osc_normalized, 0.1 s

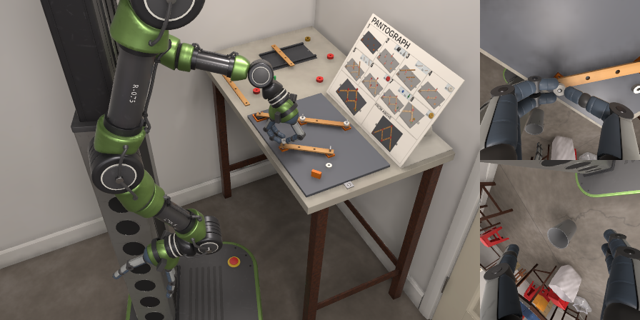R -82 -238 718, -52 -11 -85, 85 -6 -52, 126, tips 0 -75 146, 12 74 147, -12 74 147. L 332 144 838, 3 -2 -100, 82 -57 4, 8, tips 0 14 129, 12 -11 130, -12 -11 130. Base. Camera 170 -1014 1869, 2 73 -69, 100 -6 -4

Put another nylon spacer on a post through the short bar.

[0.000, 0.000, 0.000, 0.000, 0.000, 0.000, -1.00, 0.000, 0.000, 0.000, 0.000, 0.000, 0.000, 0.000, 0.000, 0.000, 0.002, 0.000, -0.017, 0.000, 0.000, 0.000, 0.91, 0.000, 0.000, 0.000, 0.000, 0.000, 0.000, 0.000, 0.000, 0.000, 0.000, 0.000, 0.000]
